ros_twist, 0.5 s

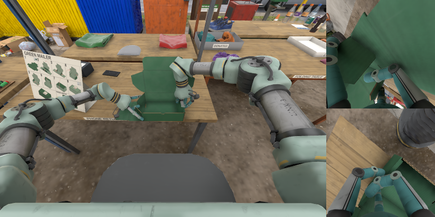R 541 -127 864, -16 -23 -96, -15 97 -21, 55, tips 0 3 134, -18 -10 95, -76 34 148. L 571 148 802, 5 -71 -71, 8 71 -70, 138, tips 0 -29 109, 85 -50 137, -91 -48 136. Base. Head 0 50. Camera 102 2 1379, 64 0 -77, 0 -100 0

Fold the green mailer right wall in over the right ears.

right_twist: {linear: {x: -0.002, y: 0.004, z: 0.006}, angular: {x: -0.13, y: -0.22, z: -0.82}}
right_gripper: {position: 0.059}
right_thumb: {thumb_x: 0.000, thumb_y: 0.009, thumb_z: 0.005}
right_index: {index_x: 0.000, index_y: 0.000, index_z: 0.000}
right_middle: {middle_x: 0.000, middle_y: 0.000, middle_z: 0.000}
left_twist: {linear: {x: 0.000, y: 0.000, z: 0.000}, angular: {x: 0.00, y: 0.00, z: 0.00}}
left_gripper: {position: 0.122}
left_thumb: {thumb_x: 0.000, thumb_y: 0.000, thumb_z: 0.000}
left_index: {index_x: 0.000, index_y: 0.000, index_z: 0.000}
left_middle: {middle_x: 0.000, middle_y: 0.000, middle_z: 0.000}
cmd_vel: {linear: {x: 0.000, y: 0.000}, angular: {z: 0.000}}
head: {pan: 0.00, tilt: 0.00}
